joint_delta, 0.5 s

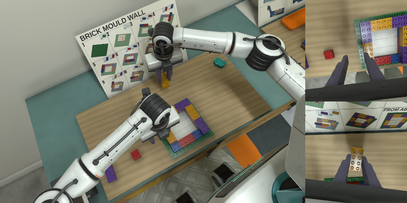R joints 90 8 -86 54 -92 93 -117, 582 -58 89, 1 0 -100, -28 -96 0, 30. L joints 97 34 -90 115 97 -91 75, 385 103 111, 1 0 -100, -10 -100 0, 45. Torso joints 321. Base. Camera 206 196 834, 39 -19 -90, -56 -83 -6

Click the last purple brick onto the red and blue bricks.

R515567519716527536866470 L488700512520494467298500 B500500500
